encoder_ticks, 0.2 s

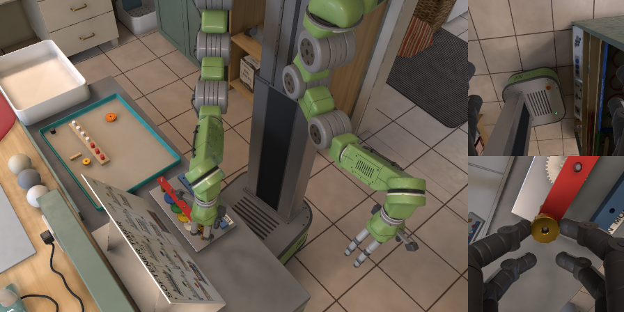R joints -42 33 28 42 134 129 -25, 501 179 85, 0 0 -100, -94 -34 0, 22, tips 18 -19 147, 18 19 147, -18 17 146, -18 -18 146. L joints 65 -23 82 55 117 152 -145, 245 555 125, 0 0 -100, 96 -29 0, 126, tips 18 74 147, 18 -74 147, -18 -74 147, -18 74 147. Torso joints 789. Base. Camera 905 618 1135, -48 -42 -77, -68 73 2
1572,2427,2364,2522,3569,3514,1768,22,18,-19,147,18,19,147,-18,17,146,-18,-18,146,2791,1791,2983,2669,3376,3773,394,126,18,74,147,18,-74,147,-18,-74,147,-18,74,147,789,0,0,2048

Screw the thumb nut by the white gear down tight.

1579,2470,2300,2542,3570,3513,2080,5,18,-9,143,18,7,142,-18,5,142,-18,-7,142,2791,1791,2983,2669,3376,3773,394,126,18,74,147,18,-74,147,-18,-74,147,-18,74,147,789,0,0,2048
